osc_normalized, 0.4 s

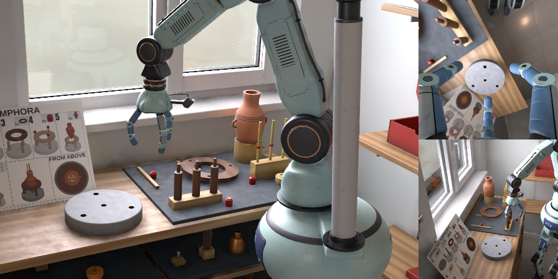R 382 -146 252, 0 0 -100, 51 86 0, 92, tips 0 -59 147, 45 26 147, -45 26 147. Base. Camera 166 1370 830, 4 -94 -35, -100 -6 4

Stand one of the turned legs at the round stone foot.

[-0.101, -0.170, -0.050, 0.014, 0.009, -0.433, 0.15, 0.000, 0.067, 0.000, -0.079, -0.044, 0.000, 0.079, -0.044, 0.000, 0.000, 0.000, 0.000]
